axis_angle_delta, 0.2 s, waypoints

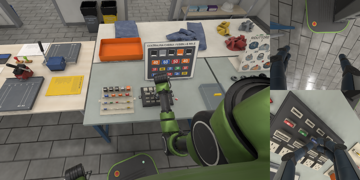R 493 -354 856, -4 16 -99, -48 87 16, 7, tips 0 -12 144, 12 12 146, -12 11 146. L 130 253 720, 4 2 -100, -99 11 -4, 126, tips 0 75 145, 12 -74 147, -12 -74 147. Base. Head -21 56. Camera 98 -26 1655, 52 -20 -83, -35 -94 0

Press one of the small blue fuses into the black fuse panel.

right position: 0.1 0.2 1.5; rotation: 0.10 -0.92 -0.37 0.1; gripper: 1.3; thumb: 0.0 -0.4 0.2; index: 0.0 0.4 0.1; middle: 0.0 0.3 0.1
left position: 0.0 0.0 0.0
base: 0.0 0.0 0.0
head: -0.1 0.0
